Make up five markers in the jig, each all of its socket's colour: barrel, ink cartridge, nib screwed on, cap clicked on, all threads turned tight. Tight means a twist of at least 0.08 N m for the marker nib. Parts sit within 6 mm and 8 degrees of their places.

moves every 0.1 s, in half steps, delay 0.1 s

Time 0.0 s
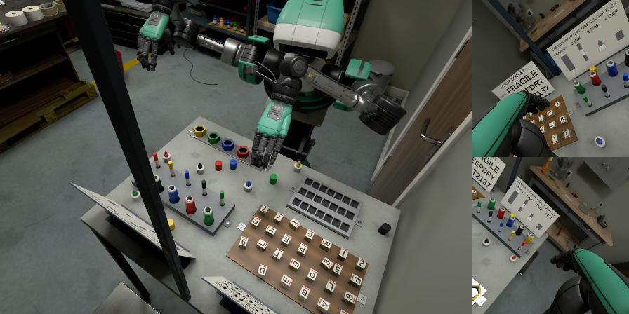C548 R444617464501600500458500409096t515488623i521606624m504606625r487607622l472604602e452631542 L524637382500600501542499591096t515512623i521394624m504394625r487393622l472396602e612625408

hold
B500496500
B502487500
B503474500
R491504503 L491500503 B505462500
B506452500
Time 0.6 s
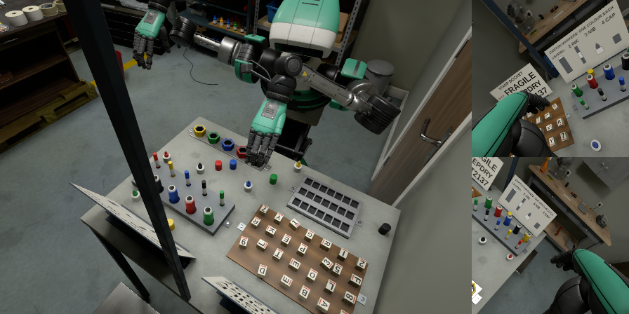C548 R436616466500600500458500409096t515488623i521606624m504606625r487607622l472604602e443631545 L516637385500600501542499591096t515512623i521394624m504394625r487393622l472396602e603626412

B507444500
B507440500
B508440500
B507442500
B507447500
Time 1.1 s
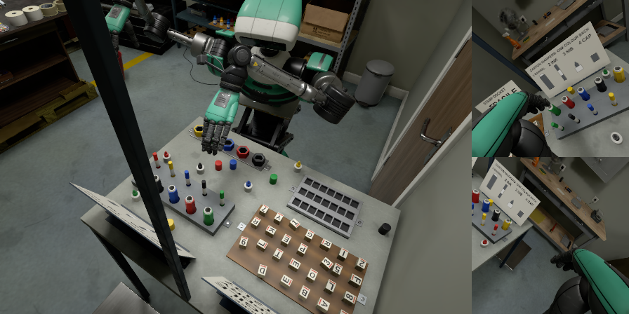C548 R405617476501600500458500409096t515488623i521606624m504606625r487607622l472604602e414631555 L485637395500600501542499591096t515512623i521394624m504394625r487393622l472396602e573625421

B506454501
B505465500
B502477500
B501490500
hold
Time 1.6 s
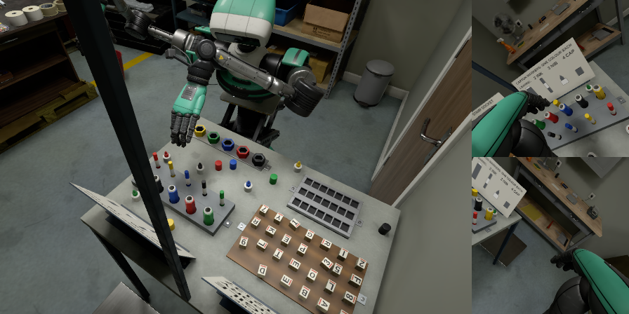C548 R389617482501600500458500409096t515488623i521606624m504606625r487607622l472604602e398631560 L469637400501600501542499591096t515512623i521394624m504394625r487393622l472396602e557625426

hold
hold
hold
hold
hold
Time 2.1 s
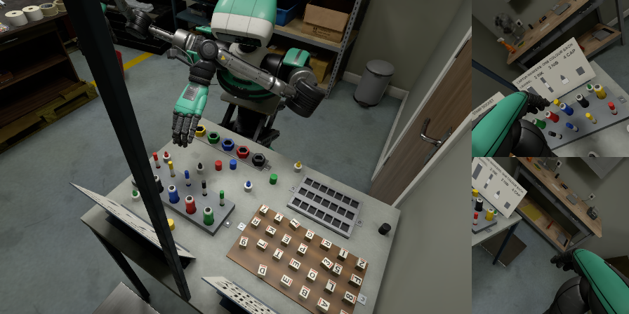C548 R390617481501600500458500409096t515488623i521606624m504606625r487607622l472604602e398631560 L470637400500600501542499591096t515512623i521394624m504394625r487393622l472396602e558625426

hold
hold
hold
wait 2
Li498500500m500512501r500507501l500501501
Li496500500m500543488r500533498l501518507
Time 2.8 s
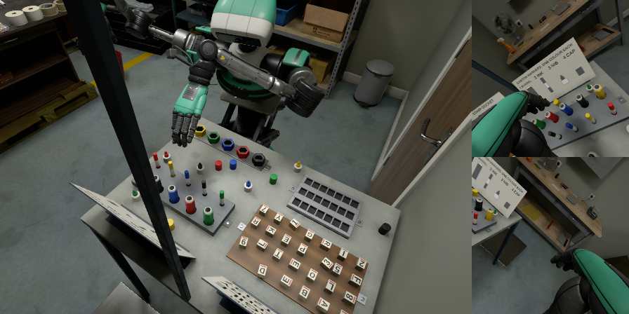C548 R390617481501600500458500409096t515488623i521606624m504606625r487607622l472604602e398631560 L470637400500600501542499591096t515512623i521394624m504394625r487393622l472396602e558625426

Li495500500m501558464r502561474l505549500
Lm502542455r502554453l507562474
Li498500500m502518467r504528453l505541454
Lm501504486l503514460
Lm500502493l500499483
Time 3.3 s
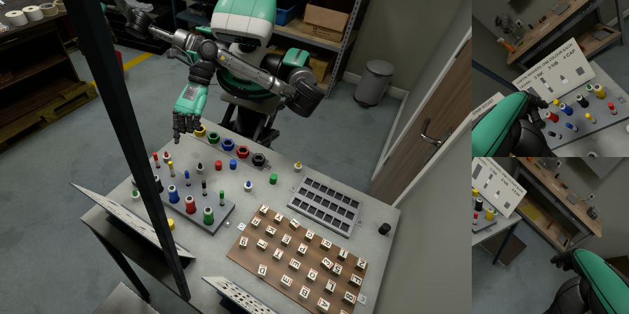C548 R390617481501600500458500409096t515488623i521606624m504606625r487607622l472604602e398631560 L470637400500600501542499591072t515512623i516395624m506455580r490460574l478462571e558625426

Lr500500495l501499494
L499500496500498500500t500495501i500505501m500500497r500500496
L497498491500494500500t500490502i500510502
L494502483500490500500t500488501i500512501
L491508474500488500500t500487500i500513500
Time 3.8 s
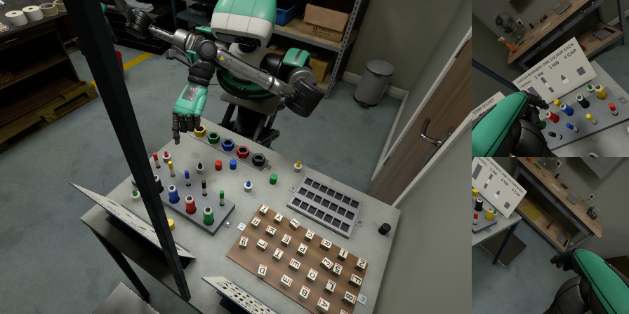C548 R390617481501600500458500409096t515488623i521606624m504606625r487607622l472604602e398631560 L470637399500600501540499592061t515505625i515402625m506456575r490460567l479460560e556625427

L488516466500488500500t500490500i500511500
L484522461498486501500t500489500i500512500
L484530455498486501500t500488500i500511500
L481536454500486500500t500490500i500505500
L483542453500486500500t500498500i500504500
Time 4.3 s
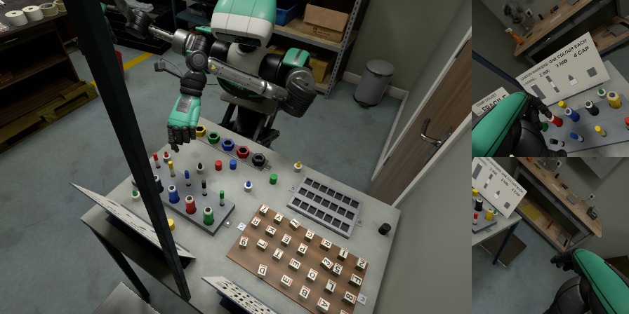C548 R390617481501600500458500409096t515488623i521606624m504606625r487607622l472604602e398631560 L466643389500600501528499596033t515486625i515422625m506456575r490460566l479461560e550627427

L482546456498486501500t500498500
L482546456498486501500t500498499i500505499
L484548457497486499500t501478496i502522495m500500498r500499498l500500498
L486550462498486501500t500499500i500501500m500500499r500500499l500501500
L489550470498486501500i499493501m500500501e478516504
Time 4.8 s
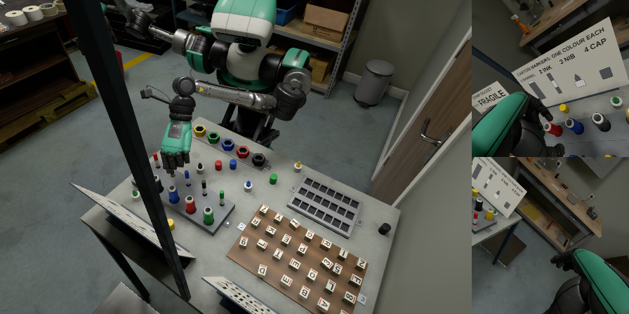C548 R390617481501600500458500409096t515488623i521606624m504606625r487607622l472604602e398631560 L461655377501600500516499599012t516473623i516436623m506456573r490460565l479460559e542632428

L491546476498488501500m500500501r500500501l500500501e482510504
L491540482498490501500
L495534487500490500500
L497528492500492500500
L499518498
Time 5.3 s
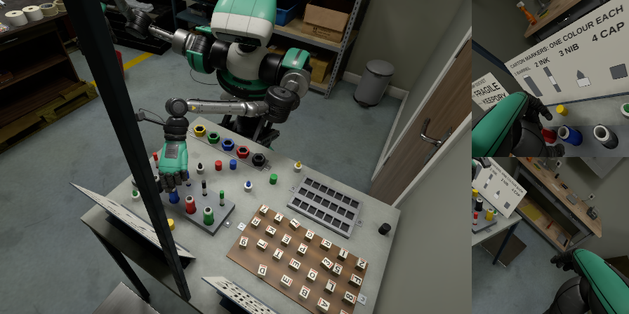C548 R390617481501600500458500409096t515488623i521606624m504606625r487607622l472604602e398631560 L459667371501600500505500600027t515482624i515424625m506456574r490460566l478461560e537636429

L500508500
hold
hold
hold
L499508503t500493500i500504500
L495518504
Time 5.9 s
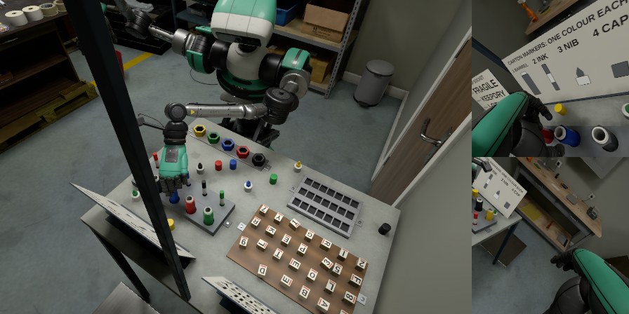C548 R390617481501600500458500409096t515488623i521606624m504606625r487607622l472604602e398631560 L459669371501600500505500600027t515482624i515424625m506456574r490460566l478461560e538637429

L495524504i500504500
L497526503t500495500i500504500
L501520502t500496500i500504500
L501514502t500496500i500504500
L500506500t500496500i500504500
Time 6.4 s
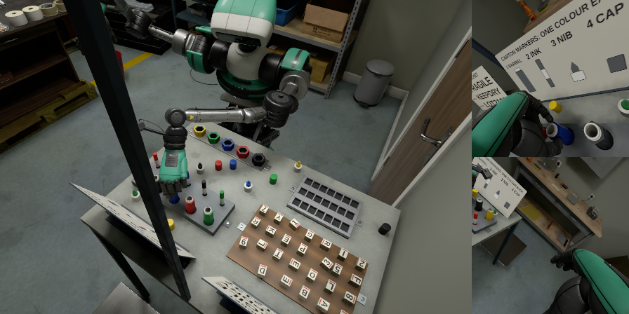C548 R390617481501600500458500409096t515488623i521606624m504606625r487607622l472604602e398631560 L458674372501600500504500600014t515473625i515431625m506456574r490460566l478461560e538640429

L500502500t500496500i500504500
Lt499500500i499500500
L500498500t500496499i500504499m500500499r500500499l500500499
L500488500t501491497i501509498m500500497r500500497l501500497
L500474500t501487496i502512497
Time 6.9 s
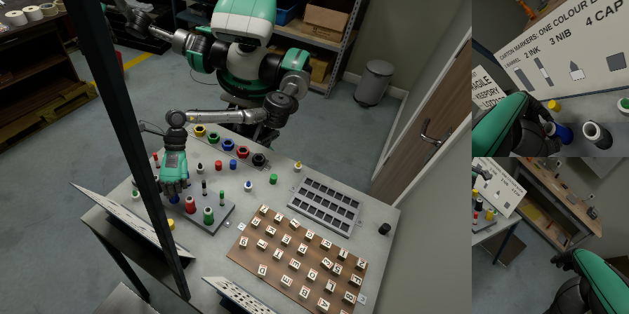C548 R390617481501600500458500409096t515488623i521606624m504606625r487607622l472604602e398631560 L458675372501600500504500600011t515471625i515433625m506456573r490460566l478461559e538639429

L501452502i502512497m500500497r500500497l501499497
L503432503t501488497i502513497m500500497r500500497
L509414512500498500500m500500497r500500497l500500498
L514406522m500500497r500500497l500500498
L526412542m500500497l500500498e528456501
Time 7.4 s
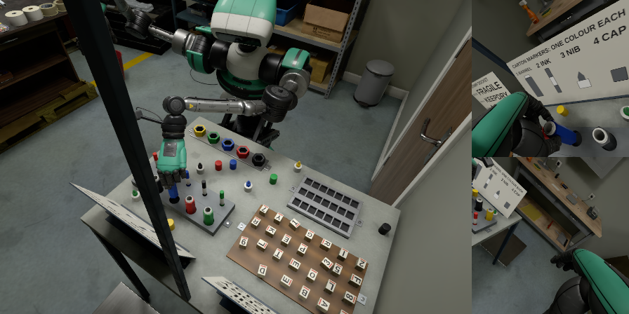C548 R390617481501600500458500409096t515488623i521606624m504606625r487607622l472604602e398631560 L459659373501600500504500600010t515470624i516434625m506456568r490460561l479460555e537631431

L539428560m500500497r500499497l500499498e552466490
L551452575e566478483
L556474584500500500500m500500497r500499498l500499498
L557492588e571488485
Re501498504 L558504590e573476495
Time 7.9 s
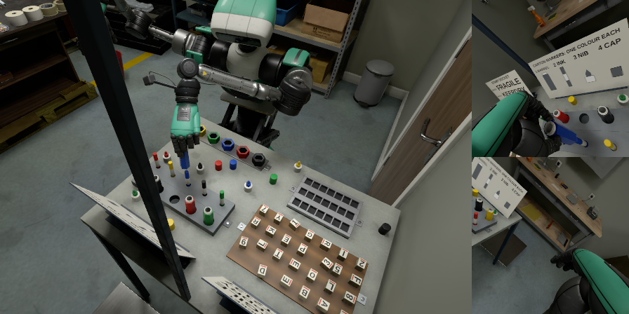C548 R390617481501600500458500409096t515488623i521606624m504606625r487607622l472604602e398631560 L470645391500600499504501600010t515470624i516434625m506456564r490459557l478459552e553626427

L558514590m500499499r499499499e572462504
L558524590e572460510
L557530588e566454519
L556538586e562464518
L554542585e549482512
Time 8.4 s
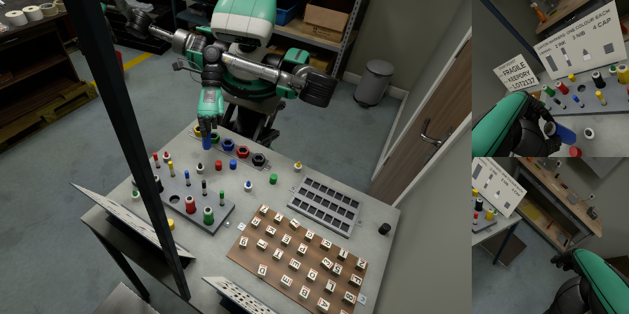C548 R390617481501600500458500409096t515488623i521606624m504606625r487607622l472604602e398631560 L485650414500600498504502600010t515470624i516434625m506455563r490458556l478459551e572616430

L551546584e543482514
L549550576e534486513
L543550567e525500504
L532544548e515506499
L519534529
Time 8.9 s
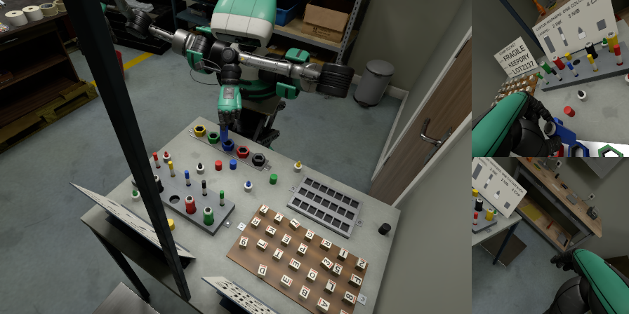C548 R390617481501600500458500409096t515488623i521606624m504606625r487607622l472604602e398631560 L498662434500600499504501600010t515470624i516434625m506455563r490458556l478459551e580614432

L509518512
L501506504
hold
hold
L501504502
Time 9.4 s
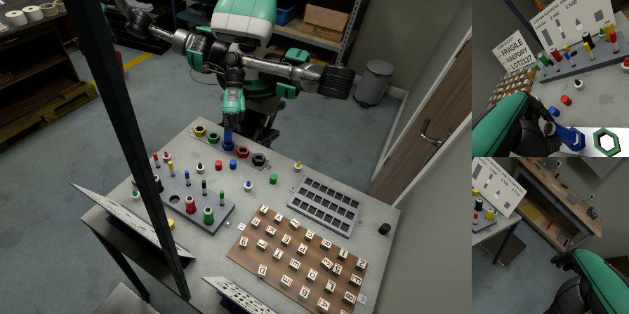C548 R390617481501600500458500409096t515488623i521606624m504606625r487607622l472604602e398631560 L499665436500600499504501600010t515470624i516434625m506455563r490458556l478459551e580614432

L501508502497498499500t503488497r500499499
L501512502
L501514502498498501500
L500516500498498501500
L502518499
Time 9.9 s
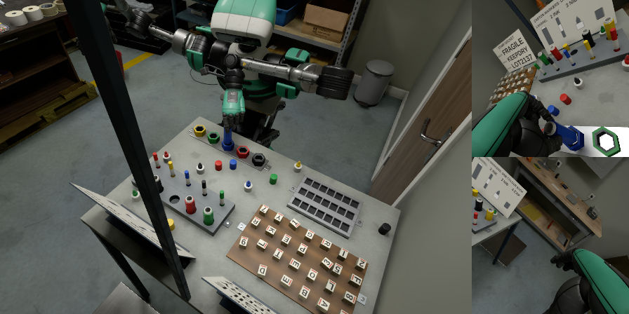C548 R390617481501600500458500409096t515488623i521606624m504606625r487607622l472604602e398631560 L499668437501600498502502600010t517470624i516434625m506455563r490457556l478459551e579615431

L500522500
L500526500t500488496
L500522500
L501516502
hold
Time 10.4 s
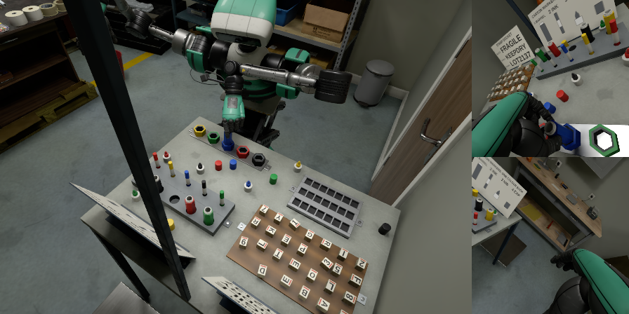C548 R390617481501600500458500409096t515488623i521606624m504606625r487607622l472604602e398631560 L499674436501600497502503600010t516470624i516434625m506455563r490457556l478459551e578617430

hold
hold
L500500500t501491498i501509497
L500498500t500497499i500503499
L500494500t500501500i500499500
L500488500t500501500i500499500
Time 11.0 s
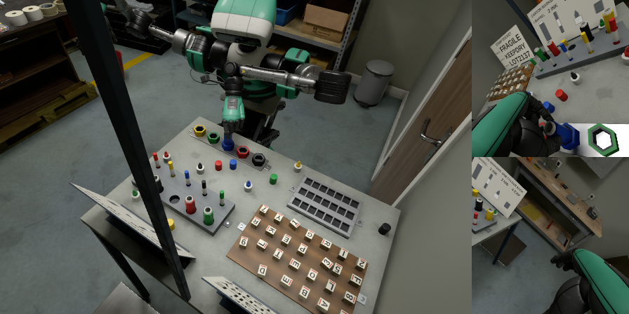C548 R390617481501600500458500409096t515488623i521606624m504606625r487607622l472604602e398631560 L499674437501600497502502600011t516470624i516433625m506455563r490457556l478459551e578617430

L500474500t500502500i500498500
L499462498t500502500i500498500
L499454485t500506500i500495500m500500502r500501501l500501501e512484510
L496450465t500509500i500493500m500501506r500503503l500501504
L491456435i500495500m500502507r500502506l500501503
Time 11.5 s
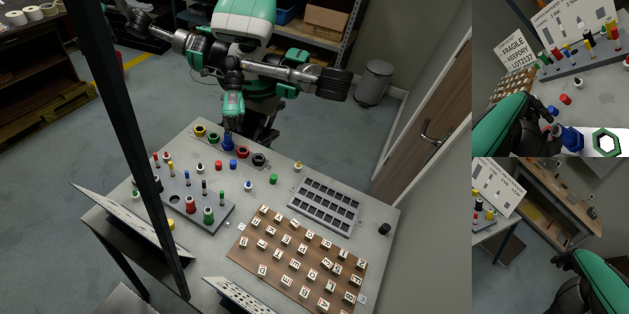C548 R390617481501600500458500409096t515488623i521606624m504606625r487607622l472604602e398631560 L499666434501600497502503600019t516475624i516428625m506455564r490458557l478459552e580614432

L487464411500502500500m500501507l501501506
L484476397t500502500m500500505l501501504e509512495
L485482393m500499504r500500502l501501504e501508496
L485488393500500500500r500500502e495510493
L485492393r500500502e487512492
